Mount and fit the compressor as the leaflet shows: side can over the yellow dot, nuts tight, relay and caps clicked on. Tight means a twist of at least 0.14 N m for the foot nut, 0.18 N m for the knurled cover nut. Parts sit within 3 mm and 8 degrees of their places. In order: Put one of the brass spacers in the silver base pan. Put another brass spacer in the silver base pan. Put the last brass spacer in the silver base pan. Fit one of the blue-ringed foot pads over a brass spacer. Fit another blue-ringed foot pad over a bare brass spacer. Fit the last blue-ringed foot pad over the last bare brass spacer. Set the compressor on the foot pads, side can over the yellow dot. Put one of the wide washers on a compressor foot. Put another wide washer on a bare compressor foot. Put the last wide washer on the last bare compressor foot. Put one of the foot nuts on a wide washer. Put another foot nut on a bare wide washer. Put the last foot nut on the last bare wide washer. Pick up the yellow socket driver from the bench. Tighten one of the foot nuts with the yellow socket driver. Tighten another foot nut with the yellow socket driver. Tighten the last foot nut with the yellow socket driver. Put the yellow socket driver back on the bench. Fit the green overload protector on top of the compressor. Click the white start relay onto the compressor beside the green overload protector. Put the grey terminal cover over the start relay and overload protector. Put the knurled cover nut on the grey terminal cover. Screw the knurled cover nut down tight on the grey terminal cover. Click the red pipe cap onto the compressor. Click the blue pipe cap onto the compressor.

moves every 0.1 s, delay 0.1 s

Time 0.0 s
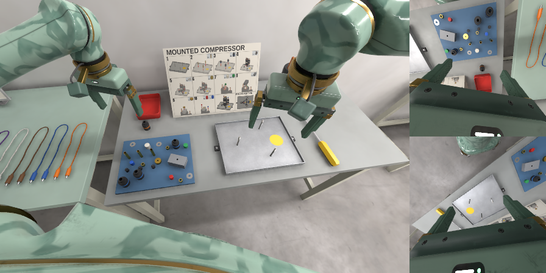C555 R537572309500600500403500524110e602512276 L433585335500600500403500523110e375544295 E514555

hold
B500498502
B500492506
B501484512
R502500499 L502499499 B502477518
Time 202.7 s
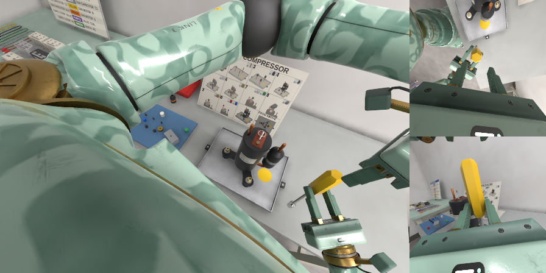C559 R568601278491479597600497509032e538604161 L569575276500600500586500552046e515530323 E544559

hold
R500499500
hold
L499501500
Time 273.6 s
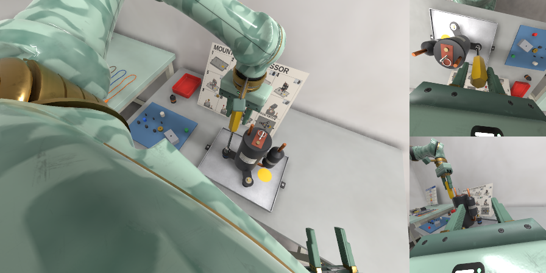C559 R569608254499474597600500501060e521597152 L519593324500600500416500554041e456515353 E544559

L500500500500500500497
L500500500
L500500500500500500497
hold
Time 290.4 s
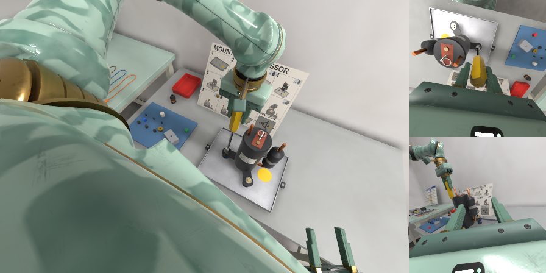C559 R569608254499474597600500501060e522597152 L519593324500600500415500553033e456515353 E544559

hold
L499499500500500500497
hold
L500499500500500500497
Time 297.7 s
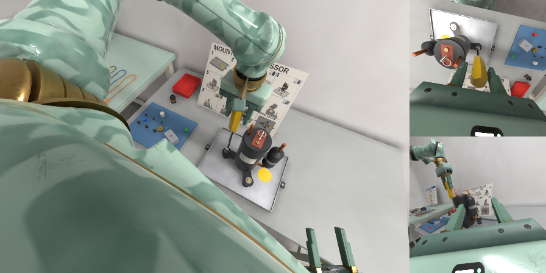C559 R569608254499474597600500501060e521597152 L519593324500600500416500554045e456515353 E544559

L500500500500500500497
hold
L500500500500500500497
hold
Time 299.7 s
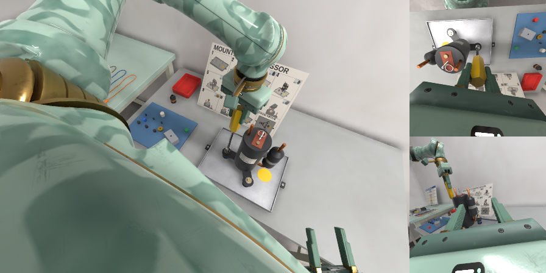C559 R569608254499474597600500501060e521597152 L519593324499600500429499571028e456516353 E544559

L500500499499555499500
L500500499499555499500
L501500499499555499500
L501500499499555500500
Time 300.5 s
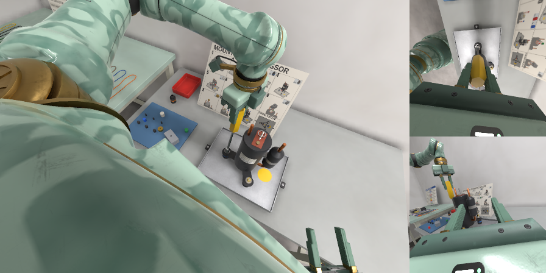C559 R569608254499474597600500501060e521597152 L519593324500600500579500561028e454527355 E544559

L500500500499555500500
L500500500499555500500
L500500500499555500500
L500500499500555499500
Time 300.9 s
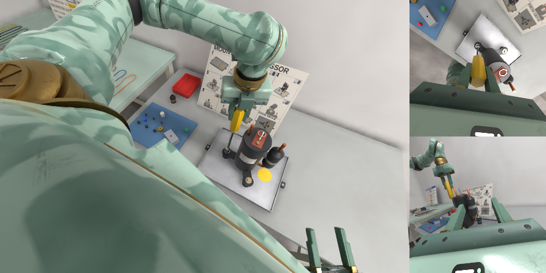C559 R569608254499474597600500501060e521597152 L519593324499600500599501485028e454532355 E544559

L500500499500555499500
L500500499499555499500
L500500500499556499500
L500500500499555499500
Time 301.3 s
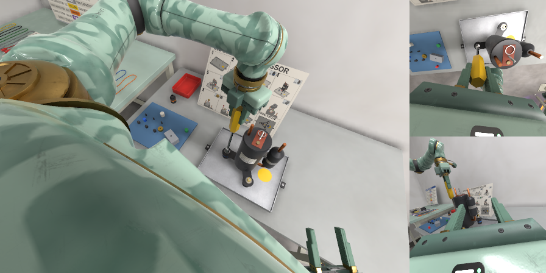C559 R569608254499474597600500501060e521597152 L518593324499600500558501419028e454537355 E544559

L501499499499555499500
L501499499499555499500
L501499499499555499500
L500499499499555500500
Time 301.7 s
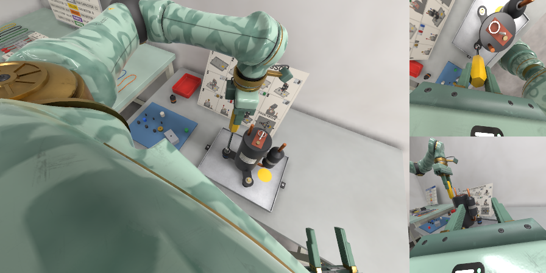C559 R569608254499474597600500501060e521597152 L518593324499600500482500402028e453542354 E544559

L500500499499555500500
L500500499499555500500
L500500499499543500500
L500499499499522500500
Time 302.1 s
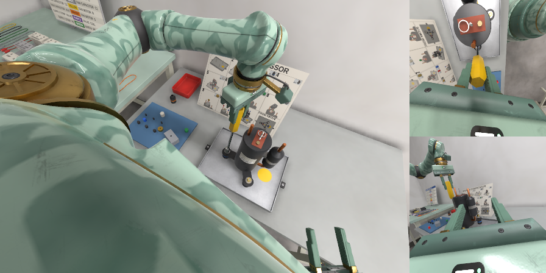C559 R569608254499474597600500501060e521597152 L519593324499600500417500444028e453547354 E544559

hold
hold
L500499499500500500517
hold
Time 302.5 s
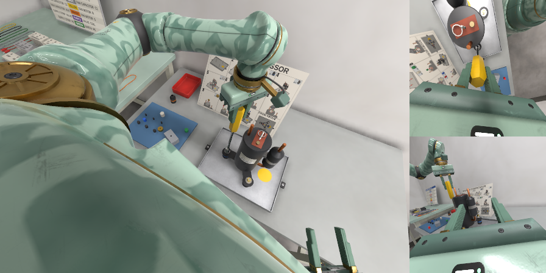C559 R569608254499474597600500501060e521597152 L519593324499600500412499453028e454548353 E544559

hold
hold
L500500500500496500500
L500500500500477500500e500500500
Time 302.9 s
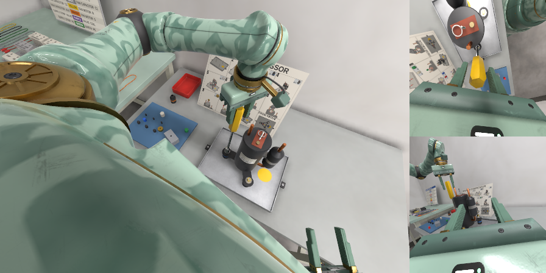C559 R569608254499474597600500501060e521597152 L519593324499600500412499453045e454548353 E544559

L499500500500457500500
L499500500500447500500
L500500500500445500500
L500499500500445500500
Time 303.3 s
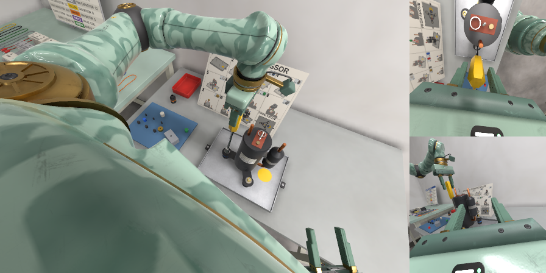C559 R569608254499474597600500501060e521597152 L519593324499600500455499411045e453546354 E544559

L500499500500444500500
L500499500501444500500
L500500500501445500500
L500500499500445500500
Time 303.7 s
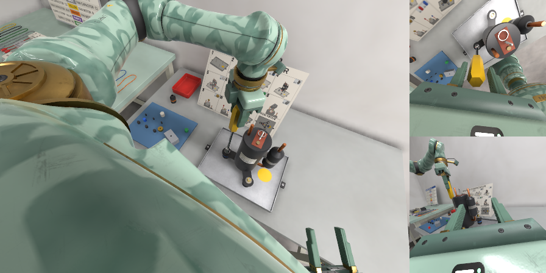C559 R569608254499474597600500501060e522597152 L519593324499600500534500406045e453540355 E544559

L499499500500445500500
L499499500500445500500
L500499500500445500500
L500500500500445500500
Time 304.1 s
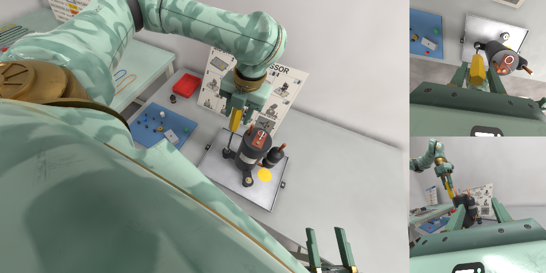C559 R569608254499474597600500501060e521597152 L519593324500600499591500459045e453535355 E544559

L500500500501445500500
L500499499500444500500
L500499499500445500500
L499500500500445500500
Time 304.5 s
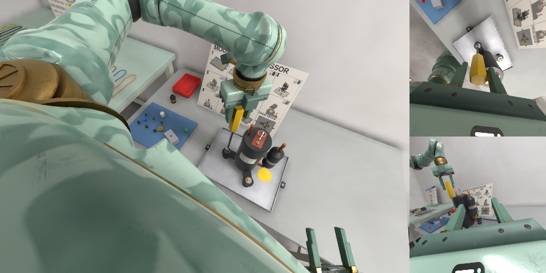C559 R569608254499474597600500501060e521597152 L519593324500600500593500537045e453530355 E544559

L499500500500445501500
L500499500500444500500
L500499500500445500500
L500500500500445500500
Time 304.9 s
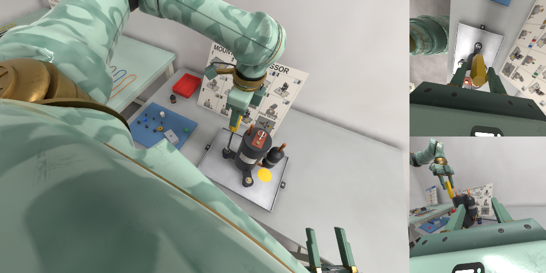C559 R569608254499474597600500501060e521597152 L519593324500600500537500593045e454525355 E544559

L500500500500445500500
L500499500500445500500
L500499499500445500500
L500500499500444500500
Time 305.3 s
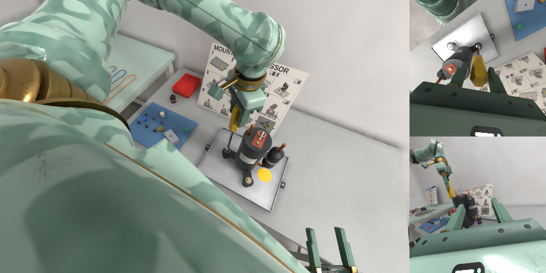C559 R569608254499474597600500501060e521597152 L519593324500600500460500591045e455520354 E544559

L499500500500448500500
L499499500500467500500
hold
hold
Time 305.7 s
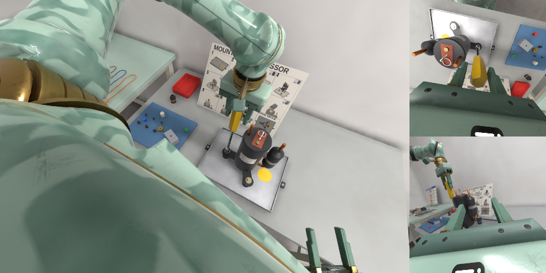C559 R569608254499474597600500501060e521597152 L518593324500600500415500553045e456515353 E544559

L500500500
L500500500500500500497
hold
L500500500500500500497
L500500500500500500497
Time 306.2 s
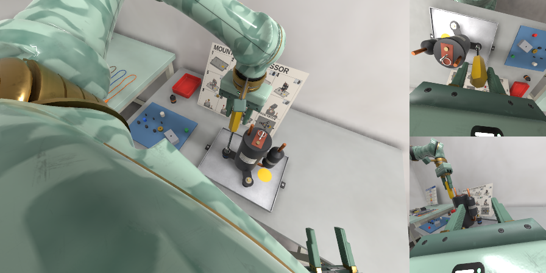C559 R569608254499474597600500501060e521597152 L519593324500600500415500553041e456515353 E544559

L500499500500500500497
L500499500500500500497
L500500500500500500497
L500500499500500500497
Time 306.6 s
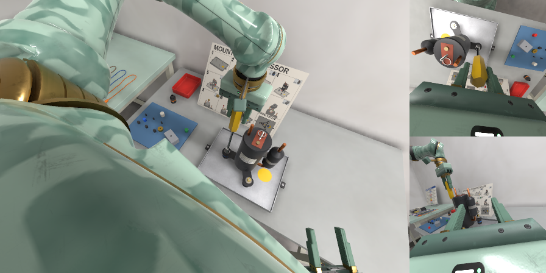C559 R569608254499474597600500501060e521597152 L519593324500600500415500552035e456515353 E544559

L500500499500500500497
L500499500500500500497
L499499500500500500497
L499500500500500500497
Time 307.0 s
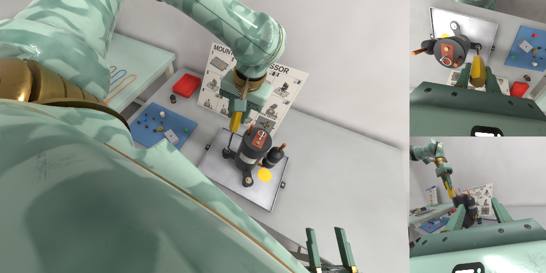C559 R569608254499474597600500501060e521597152 L519593324500600500415500552029e456515353 E544559

L500500500500500500497
hold
L500500500500500500497
hold
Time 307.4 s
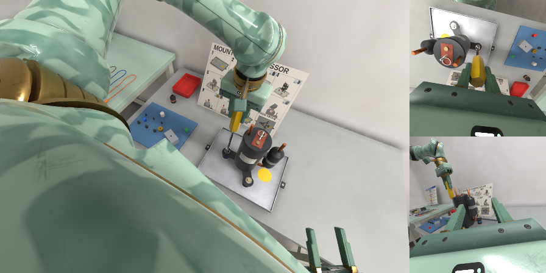C559 R569608254499474597600500501060e521597152 L519593324500600500415500552028e456515353 E544559

L500500500500512500500
L500500500500534500497
L500500500499550500500
L500500499499555500500
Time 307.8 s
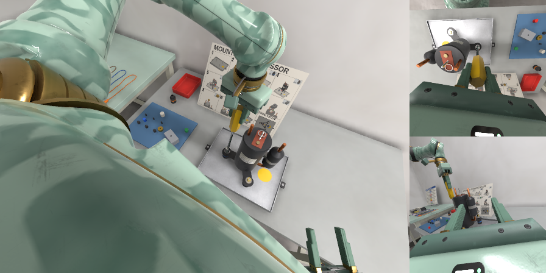C559 R569608254499474597600500501060e521597152 L519593324499600500428500570028e456517353 E544559

L500500499499555499500
L500500499499555499500
L501500499499555499500
L501500499499555500500
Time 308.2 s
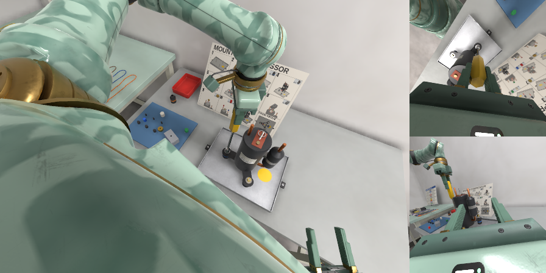C559 R569608254499474597600500501060e522597152 L518593324499600500510500600028e455522354 E544559

L500500499499556500500
L500500499499556500500
L500500499499555500500
L500500499499555500500
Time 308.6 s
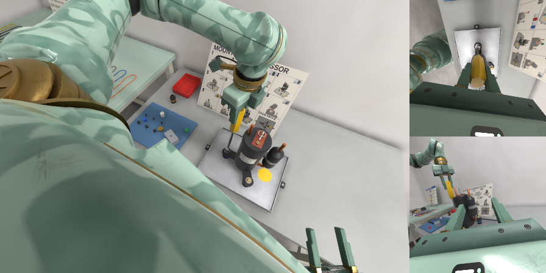C559 R569608254499474597600500501060e522597152 L519593324500600500579500562028e454527355 E544559

L500500500499555500500
L500500500499555500500
L500500500499555500500
L500500499500555499500
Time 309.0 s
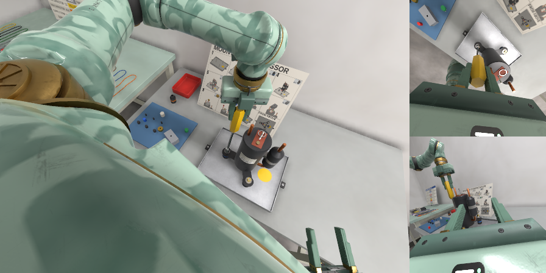C559 R569608254499474597600500501060e521597152 L519593324499600500599501486028e454532355 E544559

L500500499500556499500
L500500499499556499500
L500500500499555499500
L500500500499555499500
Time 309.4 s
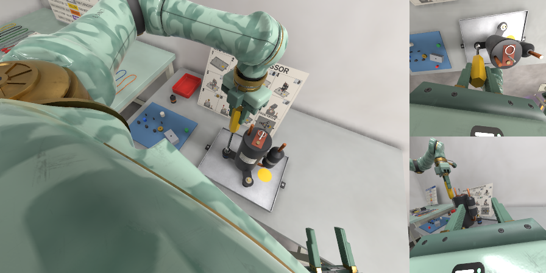C559 R569608254499474597600500501060e521597152 L518593324499600500558501419028e454537355 E544559

L501500499499555499500
L501500499499555499500
L501500499499555499500
L500500499499556500500
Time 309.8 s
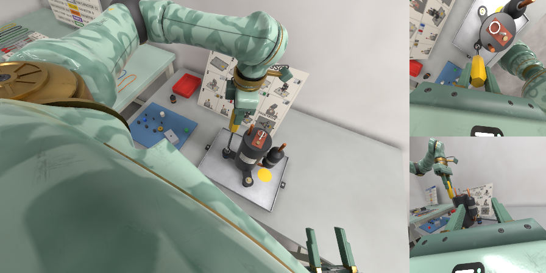C559 R569608254499474597600500501060e521597152 L519593324499600500482500402028e453542354 E544559

L500500499499555500500
L500500499499555500500
L500500499499543500500
L500500499499522500500
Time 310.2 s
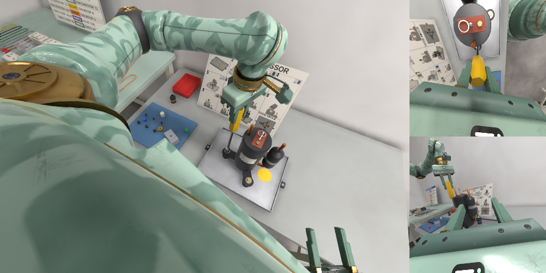C559 R569608254499474597600500501060e521597152 L519593324500600500418500443028e453547354 E544559

hold
hold
L500500500500500500517
hold
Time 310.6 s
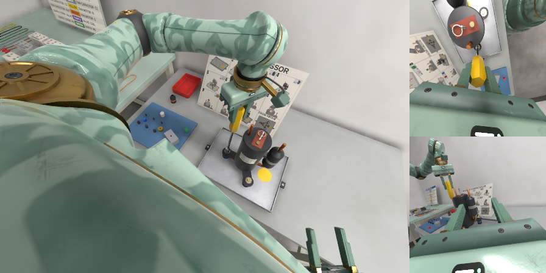C559 R569608254499474597600500501060e521597152 L519593324499600500412499453029e454549353 E544559

hold
hold
L499499500500496500500
L499499500500478500500
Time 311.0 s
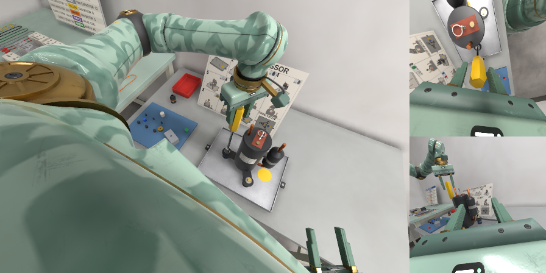C559 R569608254499474597600500501060e521597152 L519593324499600500412499452045e454549353 E544559

L500500499500457500500
L500500500500447500500
L500499500500445500500
L500499500500445500500
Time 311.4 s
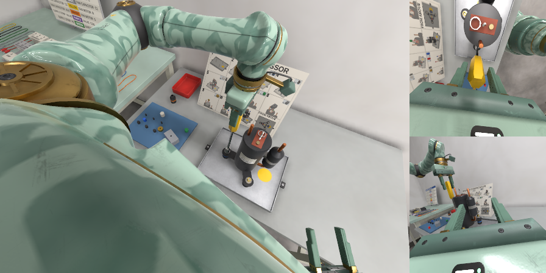C559 R569608254499474597600500501060e521597152 L518593324499600500455499411045e453545354 E544559

L500500500500444500500
L499500500501444500500
L499499500501445500500
L500499499500445500500
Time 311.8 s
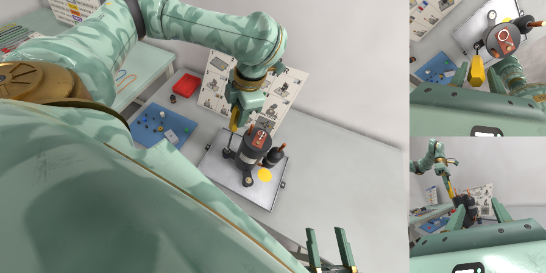C559 R569608254499474597600500501060e521597152 L518593324500600500533500406045e453539355 E544559

L500499500500445500500
L500500500500445500500
L500500500500445500500
L500500499500445500500
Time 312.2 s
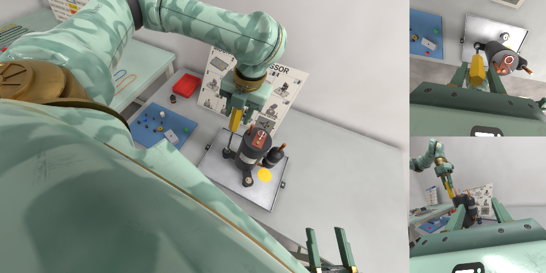C559 R569608254499474597600500501060e521597152 L519593324500600500591500459045e453534355 E544559

L500499499500445500500
L499499500500445500500
L499499500500444500500
L500500500500445501500
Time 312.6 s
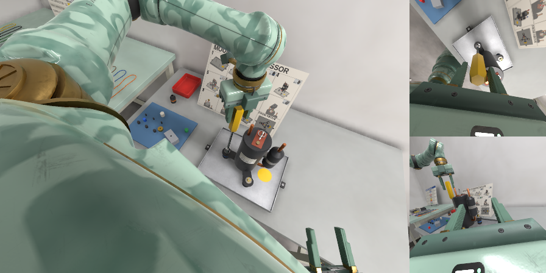C559 R569608254499474597600500501060e521597152 L518593324500600500593500537045e453529355 E544559

L500500500500445501500
L500500500500445500500
L500499500500445500500
L500499500500445500500
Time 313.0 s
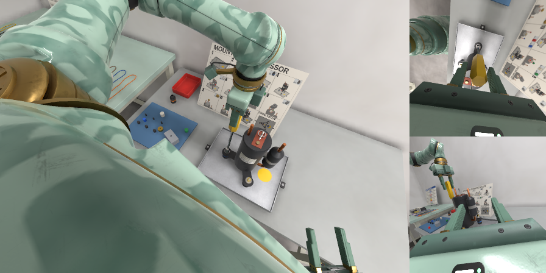C559 R569608254499474597600500501060e521597152 L519593324500600500538500593045e454524355 E544559

L500499499500445500500
L499500499500445500500e502491498
L499500500500445501500
L500500500500445500500
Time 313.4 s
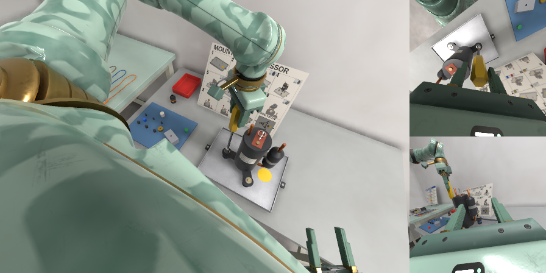C559 R569608254499474597600500501060e521597152 L518593324500600500459500591045e455519354 E544559

L500499500500448500500
L500499500500467500500
L500499500500487500500
hold
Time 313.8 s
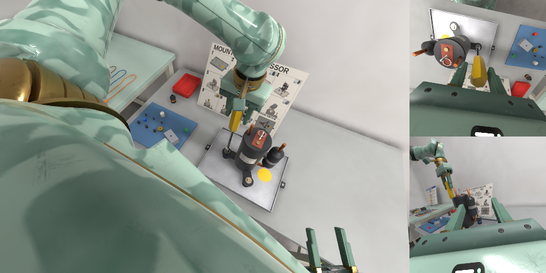C559 R569608254499474597600500501060e521597152 L519593324500600500415500553045e456515353 E544559

hold
L500500500500501500497
hold
L500500500500500500497
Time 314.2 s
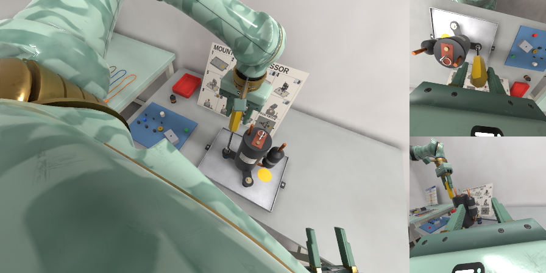C559 R569608254499474597600500501060e521597152 L519593324500600500415500553043e456515353 E544559

hold
L499499499500500500497
hold
L500500500500500500497
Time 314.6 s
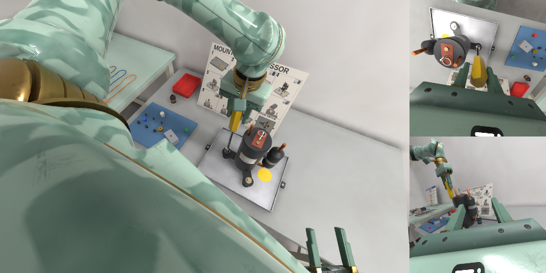C559 R569608254499474597600500501060e521597152 L518593324500600500415500553037e456515353 E544559

hold
L500500500500500500497
hold
L500499500500500500497
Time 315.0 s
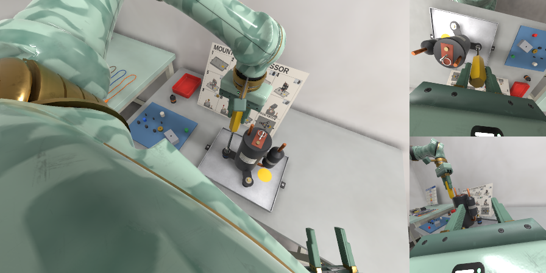C559 R569608254499474597600500501060e521597152 L519593324500600499415500553031e456515353 E544559

hold
L500499499500500500497
hold
L500499499500500500497
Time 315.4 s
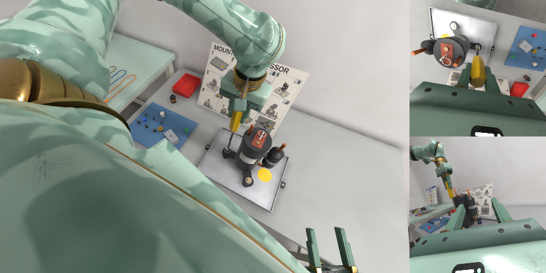C559 R569608254499474597600500501060e521597152 L519593324500600500415500553028e456515353 E544559

hold
L500499500500504500500
L500499500500521500500
L500499500500540499500
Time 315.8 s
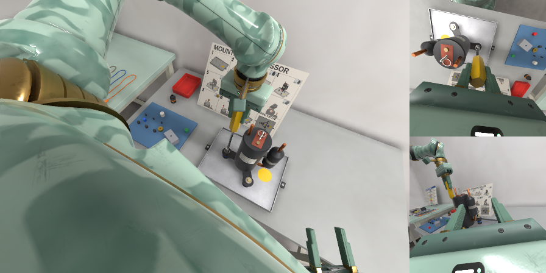C559 R569608254499474597600500501060e521597152 L519593324499600500418499557028e456515353 E544559

L500500500499551499500
L500500500499553500500
L500500499499553500500
L500500499499553499500
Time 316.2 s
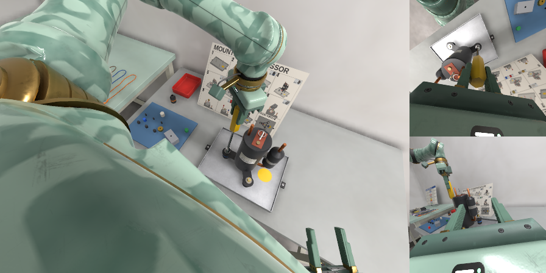C559 R569608254499474597600500501060e522597152 L519593324499600500467500594028e455519354 E544559

L500500499499553499500
L500500499499552499500
L501500499499552500500
L501500499499552500500
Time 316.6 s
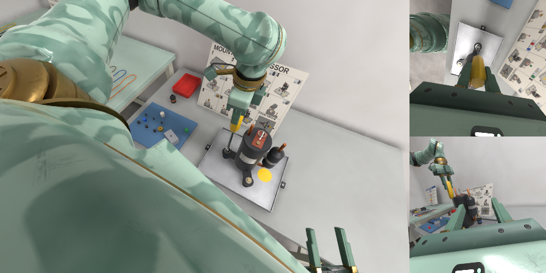C559 R569608254499474597600500501060e522597152 L518593324500600500542500591028e454524355 E544559

L500500499499553500500
L499500499499553500500
L499500499499553500500
L500500499499552500500
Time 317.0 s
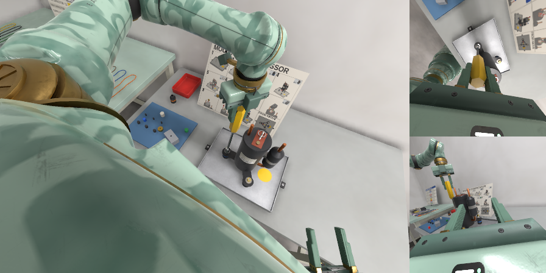C559 R569608254499474597600500501060e521597152 L519593324500600500596500528028e454529355 E544559

L500499499499553500500
L500500500500550500500
L500500500500533500500
L501500500500514500497
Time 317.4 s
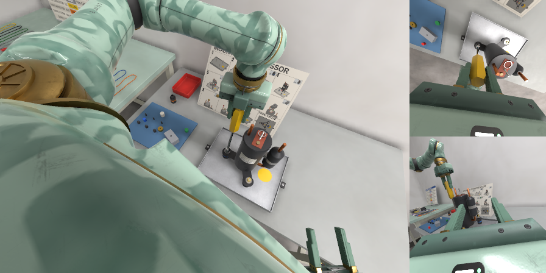C559 R569608254499474597600500501060e522597152 L518593324499600500591501459032e453534355 E544559

hold
hold
hold
hold
L500500499500500499514
